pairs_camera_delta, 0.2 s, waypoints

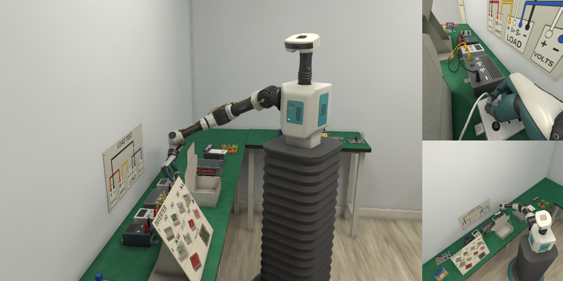R -207 214 2137, 35 92 -17, -76 18 -62, 0, tips 17 36 124, 16 56 126, 7 45 62, -10 43 56, -22 41 51. Base. Camera 920, -1 -96 -30

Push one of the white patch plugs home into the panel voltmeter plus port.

position x=+0 y=+0 z=+0 rotation rx=+0.3 ry=-0.1 rz=-0.5 thumb thumb_x=+0 thumb_y=+5 thumb_z=-1 index index_x=+1 index_y=-5 index_z=-1 middle middle_x=+0 middle_y=+0 middle_z=+0 ring ring_x=+0 ring_y=+0 ring_z=+0 little little_x=+0 little_y=+0 little_z=+0 | base forward=+1 left=+0 turn_left=+0.0
